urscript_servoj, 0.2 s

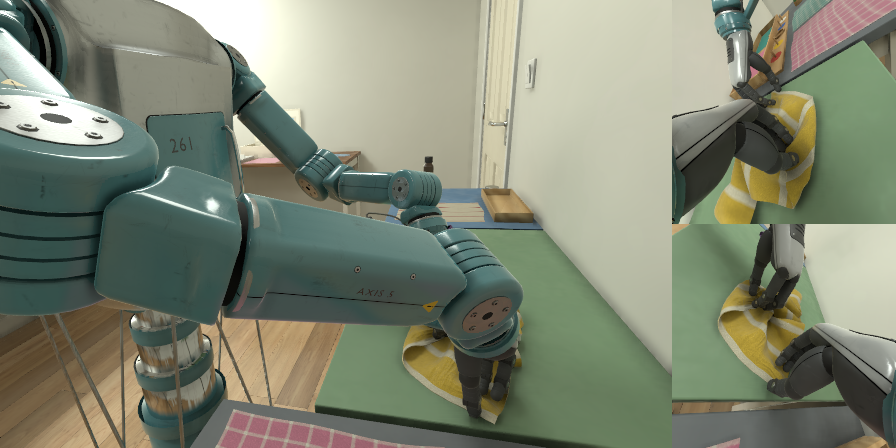R joints 70 33 -89 68 96 -37 -37, 560 -146 795, 0 -1 -100, 49 87 -1, 23, tips 15 27 125, 21 65 126, 4 65 125. L joints 43 10 -48 77 45 -61 -22, 509 -7 796, 1 -1 -100, -47 88 -1, 14, tips 15 -32 124, 21 -61 125, 4 -60 125. Torso joints 317. Base. Camera 494 -527 1132, -24 92 -30, 97 24 -6
servoj([1.2214, 0.5763, -1.5475, 1.1916, 1.6700, -0.6494, -0.6443]) # right
rq_move(193) # right
set_thumb([0.015, 0.027, 0.125]) # right
set_index([0.021, 0.065, 0.126]) # right
set_middle([0.004, 0.065, 0.125]) # right
servoj([0.7511, 0.1705, -0.8345, 1.3382, 0.7931, -1.0603, -0.3907]) # left
rq_move(218) # left
set_thumb([0.015, -0.032, 0.124]) # left
set_index([0.021, -0.061, 0.125]) # left
set_middle([0.004, -0.060, 0.125]) # left
set_torso([0.317])
set_base([0.000, 0.000, 0.0000])

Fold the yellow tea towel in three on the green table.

servoj([1.2093, 0.5623, -1.5329, 1.1629, 1.6958, -0.6574, -0.6859]) # right
rq_move(218) # right
set_thumb([0.015, 0.033, 0.124]) # right
set_index([0.021, 0.060, 0.125]) # right
set_middle([0.004, 0.061, 0.125]) # right
servoj([0.7440, 0.1789, -0.8302, 1.3333, 0.8072, -1.0534, -0.4046]) # left
rq_move(237) # left
set_thumb([0.015, -0.036, 0.124]) # left
set_index([0.021, -0.057, 0.125]) # left
set_middle([0.004, -0.055, 0.125]) # left
set_base([0.000, 0.000, 0.0001])
